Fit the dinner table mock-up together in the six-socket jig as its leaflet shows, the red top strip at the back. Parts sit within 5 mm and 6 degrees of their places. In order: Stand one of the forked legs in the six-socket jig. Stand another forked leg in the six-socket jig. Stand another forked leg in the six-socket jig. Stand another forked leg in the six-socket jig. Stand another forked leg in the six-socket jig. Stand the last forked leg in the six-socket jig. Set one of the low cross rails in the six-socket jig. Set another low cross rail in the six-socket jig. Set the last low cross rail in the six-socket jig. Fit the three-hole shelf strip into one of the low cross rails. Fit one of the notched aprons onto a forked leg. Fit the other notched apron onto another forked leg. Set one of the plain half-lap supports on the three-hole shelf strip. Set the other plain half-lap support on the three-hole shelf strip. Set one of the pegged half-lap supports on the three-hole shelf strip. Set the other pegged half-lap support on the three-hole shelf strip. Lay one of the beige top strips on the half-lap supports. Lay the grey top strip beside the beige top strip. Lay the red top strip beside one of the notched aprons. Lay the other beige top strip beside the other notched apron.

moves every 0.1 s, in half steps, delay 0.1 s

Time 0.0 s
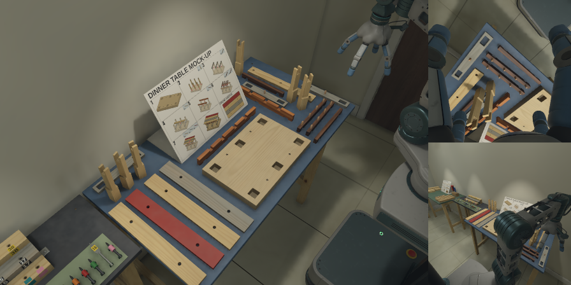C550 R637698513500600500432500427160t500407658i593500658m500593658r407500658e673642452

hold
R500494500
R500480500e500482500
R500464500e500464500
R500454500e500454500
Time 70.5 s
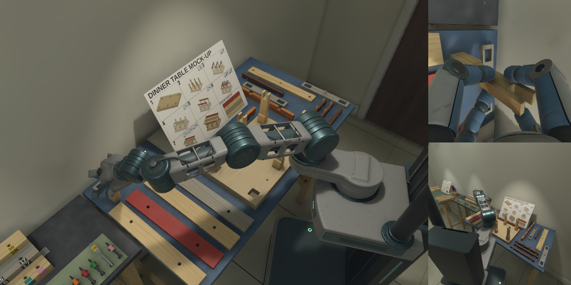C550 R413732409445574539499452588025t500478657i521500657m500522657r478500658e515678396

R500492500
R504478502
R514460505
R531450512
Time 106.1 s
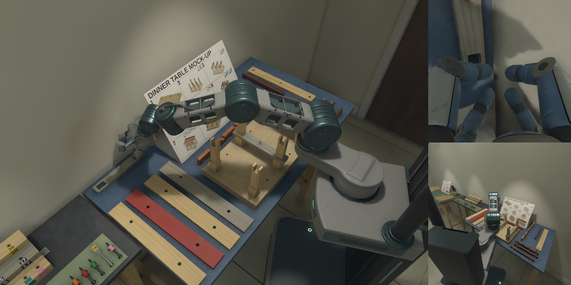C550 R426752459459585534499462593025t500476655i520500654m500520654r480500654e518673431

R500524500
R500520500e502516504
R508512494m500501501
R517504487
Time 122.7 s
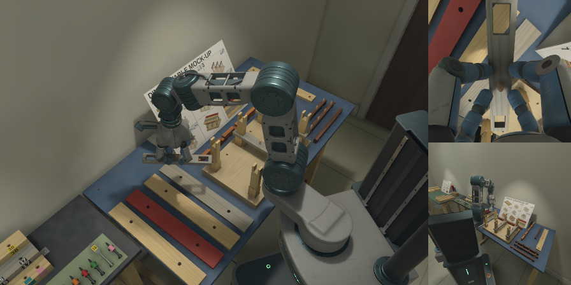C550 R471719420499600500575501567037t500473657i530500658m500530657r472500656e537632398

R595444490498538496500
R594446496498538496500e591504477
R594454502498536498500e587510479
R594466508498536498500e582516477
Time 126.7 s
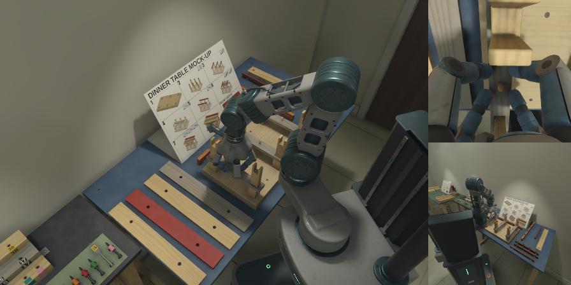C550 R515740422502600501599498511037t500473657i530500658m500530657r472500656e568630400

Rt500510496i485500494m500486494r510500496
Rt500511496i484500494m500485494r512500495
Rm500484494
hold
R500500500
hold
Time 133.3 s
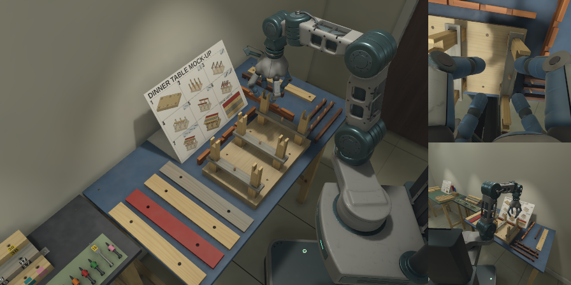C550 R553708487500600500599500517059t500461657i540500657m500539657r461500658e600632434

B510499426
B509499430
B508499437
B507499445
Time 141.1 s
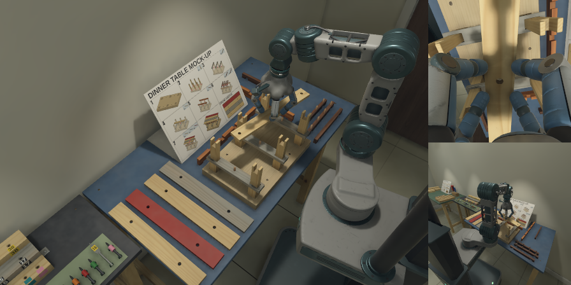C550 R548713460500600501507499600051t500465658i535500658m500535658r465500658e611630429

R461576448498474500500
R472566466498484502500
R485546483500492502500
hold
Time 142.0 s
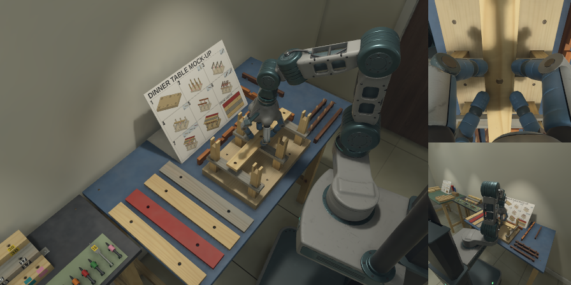C550 R540729451500600500490500600051t500465658i535500658m500535658r465500658e602631431

R500508502
R500510502498500502500
R500512500
R500510500
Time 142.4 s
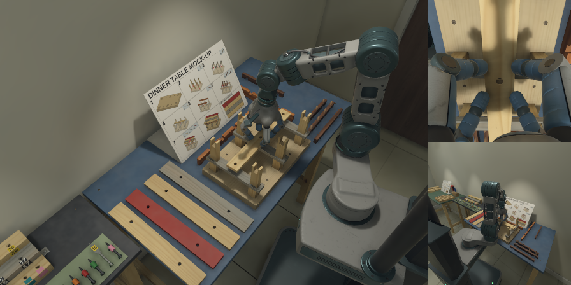C550 R540731451499600499490501599051t500465658i535500658m500535658r465500658e601631431

R500510500
R500510500
R500510500
R500510500
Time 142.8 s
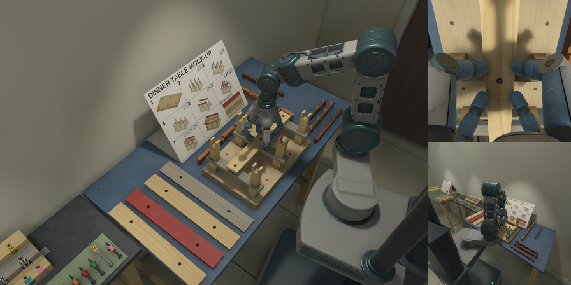C550 R540733451499600499490501599051t500465658i535500658m500535658r465500658e600631432

R500510500
R500510500
R500510500
R500510500
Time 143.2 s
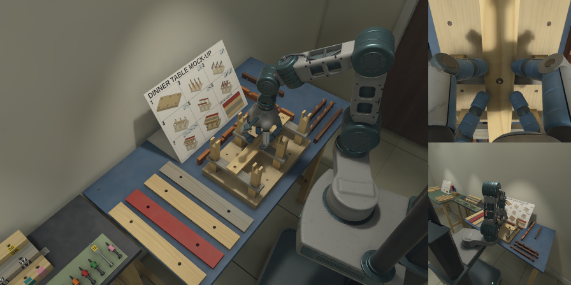C550 R540735451499600499490501599051t500465658i535500658m500535658r465500658e598632432

R500510500
hold
R500500500
hold
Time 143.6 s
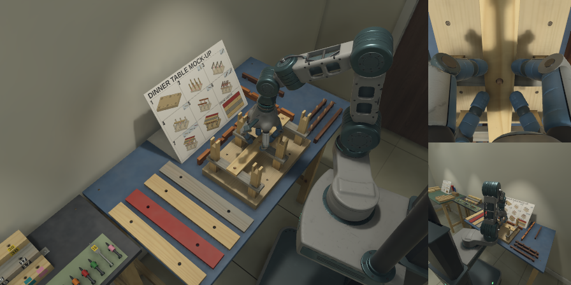C550 R540736451499600500490500599051t500465658i535500658m500535658r465500658e598632432

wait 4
Rt500512496i482500493m500483494r516500494
Rt500506498i490500496m500490496r509500497
Rt500499500i500500499m500500499r500500499
Rt500495500i505500500m500505500r495500500
Rt500494500i506500500m500506500r494500500
Ri506500500m500507500r494500500
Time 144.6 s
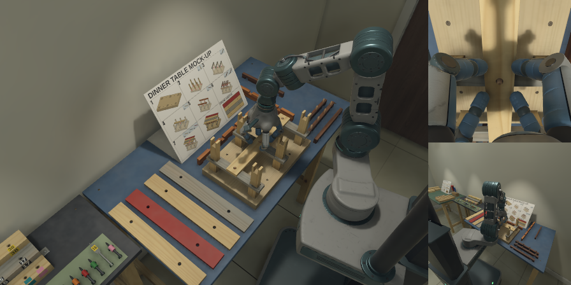C550 R540736451499600499490501599052t500464658i536500658m500535657r464500657e598632432

Rt500498500i503500500m500503500r497500500
hold
R500488500m500499500r501500500
R498460498
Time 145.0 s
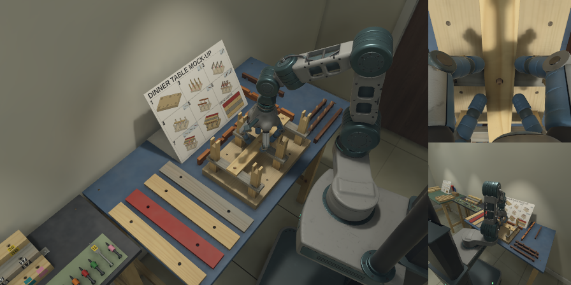C550 R540736451499600499490501599063t500459658i541500658m500541658r459500657e598632432

R492430496498500498500
R481408491496500496500
R465402486494500494500
R447414481495500490500
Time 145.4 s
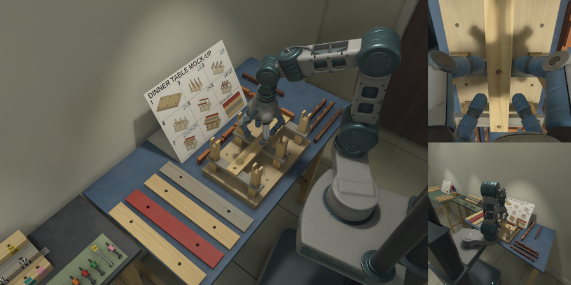C550 R538723450500600498490502599062t500459658i541500658m500540657r460500657e602631431

R431440482493500488500
R413478487489500485500
R404510502487500483500
R401534522487500483500
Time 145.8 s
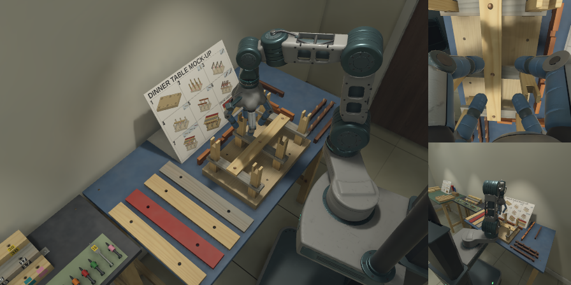C550 R525710446507599492490508599062t500459658i541500658m500540657r460500657e588632433

R405548542487500483500
R416554563487502483500
R432562572489502485500e376564559
R454574565493500490500e410570557
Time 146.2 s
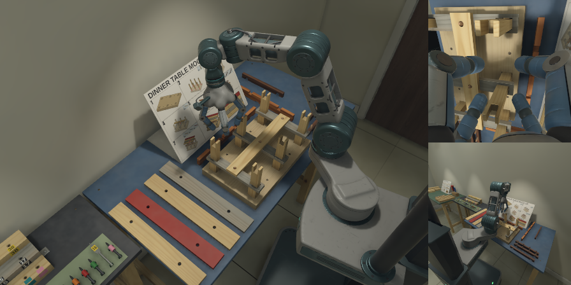C550 R506718454520597483492519598062t500459658i541500658m500540657r460500657e558640443

R473586552494500492500e443574551
R484598537496500494500
R487602523
R493588512500500500500
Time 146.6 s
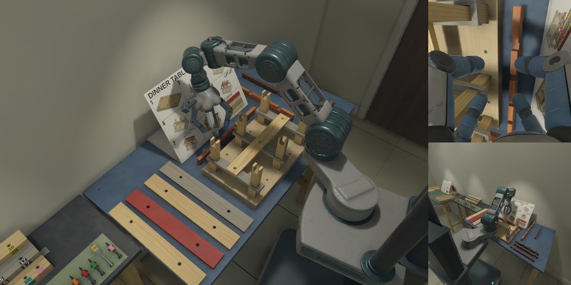C550 R499736465527594477494525597062t500459658i541500658m500540657r460500657e543655453

R498560506
R498530502
hold
hold
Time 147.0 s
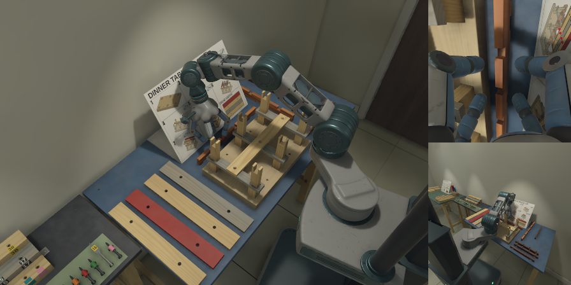C550 R498749467528593477494525597062t500459658i541500658m500540657r460500657e542665456

hold
Rt500504500i496500500m500496500r503500500
Rt500505500i494500500m500495500r505500500
Rt500505500m500495500
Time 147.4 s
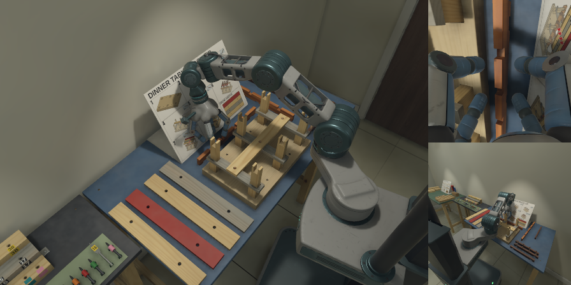C550 R498749467527594477494525597056t500462658i538500658m500538657r462500657e542665456

Rt500502500i499500500m500499500r501500500
Rt500504499i494500499m500494499r505500499
Rt500502500i498500500m500498500r502500500
Rt500504499i494500498m500495499r505500499
R504514496t500500501i501500500m500501500r500500501
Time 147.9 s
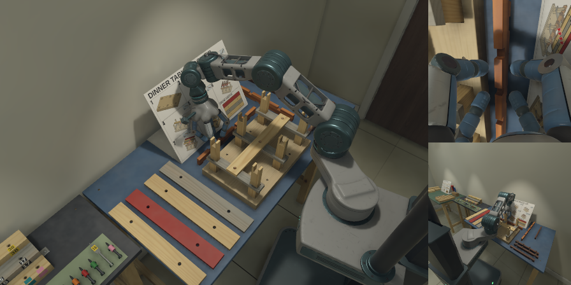C550 R498749467527594478494525597048t500466657i533500657m500533657r466500657e542665456

R510530493i501500500m500501500
R513536491
R511534491
R508528492t500500499e506516500
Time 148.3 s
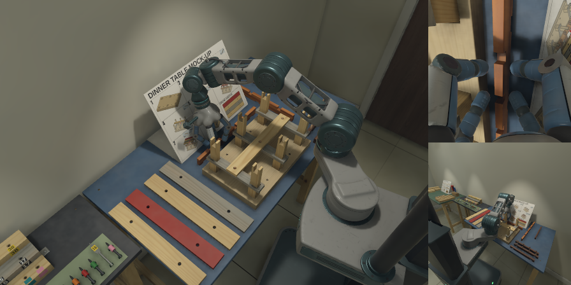C550 R500755465527594477494525597048t500466658i533500657m500534657r466500658e543667456

R506520496e506516502
R504512498
hold
hold
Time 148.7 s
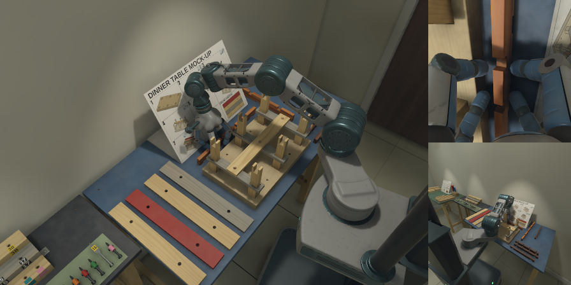C550 R501759464527594478494525597048t500466657i533500657m500534657r466500658e544669456

hold
Rt500503500i497500500m500497500r505500499
Rt500511500i489500500m500489500r513500499
Ri489500500
Rt500511500i488500500m500489500r512500500
Rt500510500i489500500m500489500r510500500
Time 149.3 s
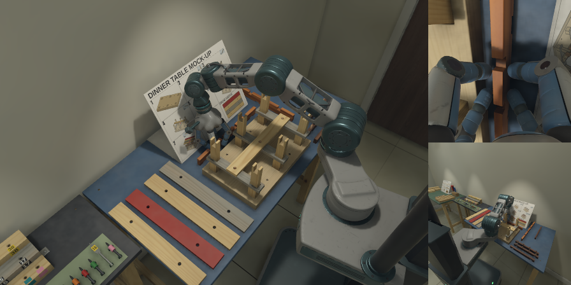C550 R501759465527594478494525597033t500475657i526500657m500526657r475500657e544669456

Rt500503498i494500497m500494497r506500497
Rt500507495i487500492m500486492r513500492
Rt500512491i479500486m500478486r520500486
Rt500512493i481500488m500480488r519500488
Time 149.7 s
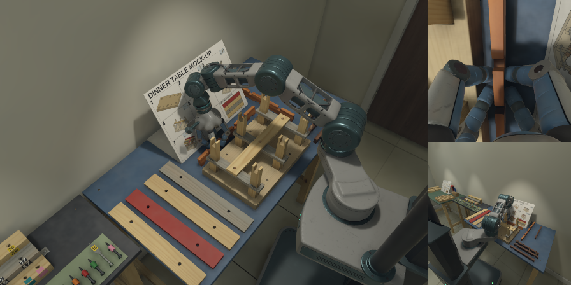C550 R501759465527594478494525597023t500479656i521500657m500521657r481500657e544669456

Rt500510495i482500490r518500490
hold
R500494500
R500488500
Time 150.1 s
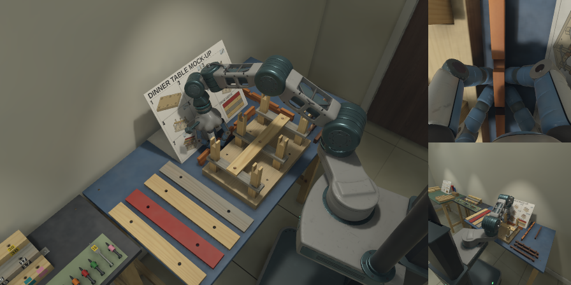C550 R501759464527594477494525597020t500481655i519500655m500520656r482500655e544669456

R500468500
R500442500
R502414498
R504396494502500500500
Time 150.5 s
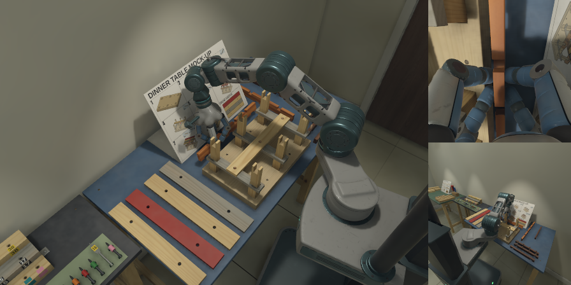C550 R501747464527594478494525597020t500481655i519500655m500520656r482500655e546662455

R504388492502500502500
R507386490504500502500
R511386487504500504500
R515388481506500506500
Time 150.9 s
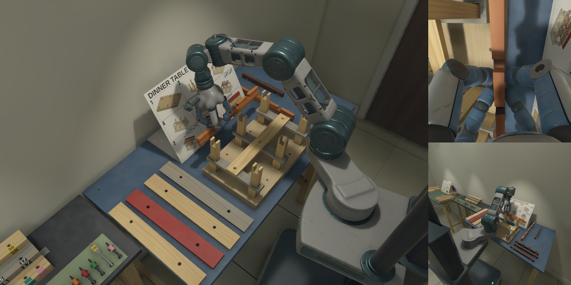C550 R502724463523595480493522597020t500481655i519500655m500520656r482500655e549646449

R522396473510500509500
R524410467511500511500
R522442473509500511500
R517476477508500508500
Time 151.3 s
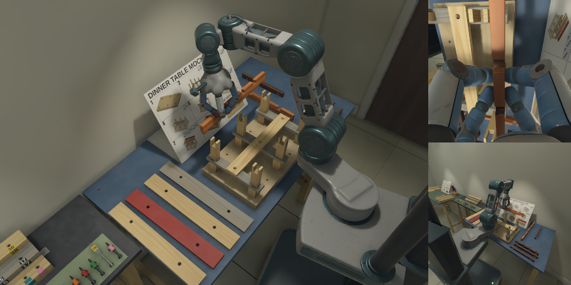C550 R506706458516598486492515599020t500481655i519500655m500520656r482500655e556637439

R517496481506498506500
R519498481506500508500
R518504475506500508500
R518518473507500510500
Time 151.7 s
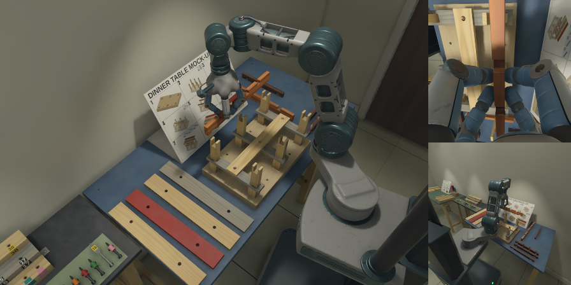C550 R510705453510599492491509599020t500481655i519500655m500520656r482500655e571636439

R515526477508500508500
R511518487
R500506496502498502500
hold
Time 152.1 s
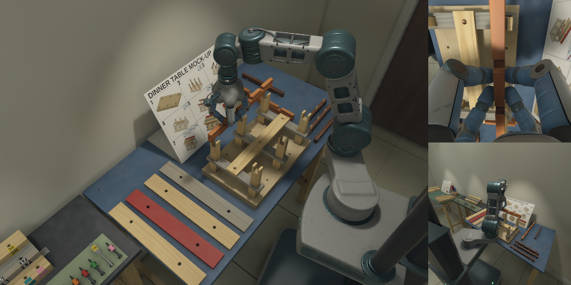C550 R512709450506600495491505599020t500481655i519500655m500520656r482500655e577636436

R502498500
hold
hold
R500500500
R500504500502502500500
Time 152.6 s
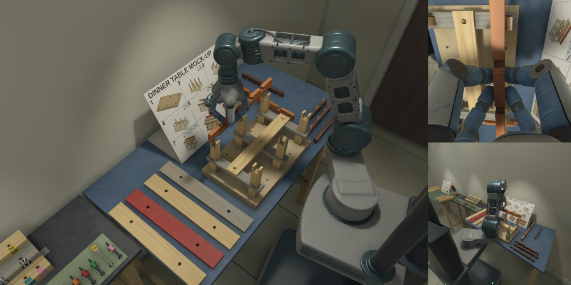C550 R512709450506600495490505599020t500481655i519500655m500520656r482500655e578636436

R500510498
R500510498502502500500
R502510498
R502510500502502500500
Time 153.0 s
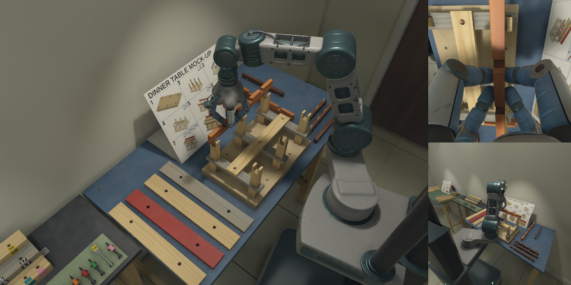C550 R512711450505600496491504600020t500481655i519500655m500520656r482500655e578636436

R502510500
R500510500
R500512500
R500512500
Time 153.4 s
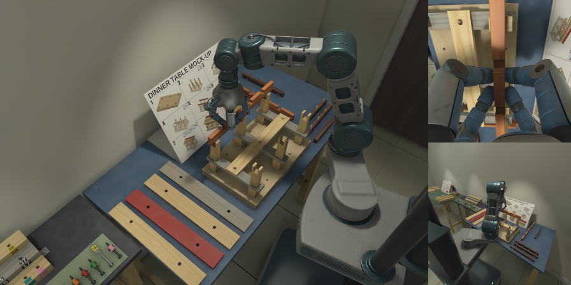C550 R512713450505600497492504600020t500481655i519500655m500520656r482500655e578636436

R500510500
R500510500
R500510500
R500510500
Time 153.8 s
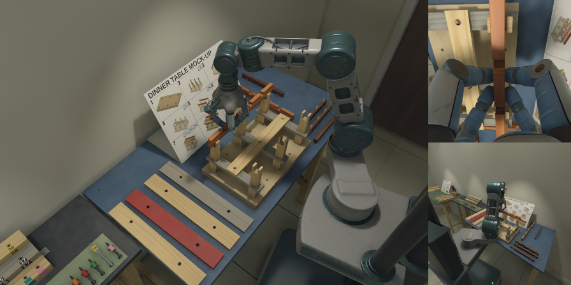C550 R512716450505600497492504600020t500481655i519500655m500520656r482500655e577636436

R500510500
R500510500t500508496
R500510500
R500512498
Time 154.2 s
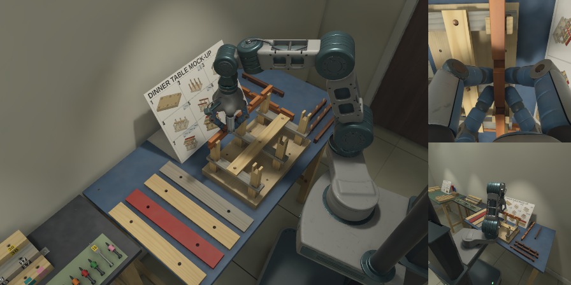C550 R512718450505600497492504600020t500481655i519500655m500520656r482500655e577637436

R500512498
R500510500
R500510500
R500510500
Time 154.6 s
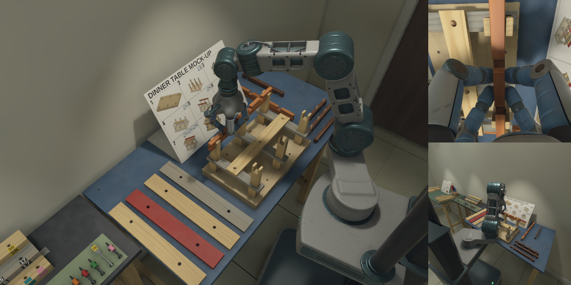C550 R512720450505600497492504600020t500481655i519500655m500520656r482500655e577637436

R500510500
Rm500481488
R500500500
hold
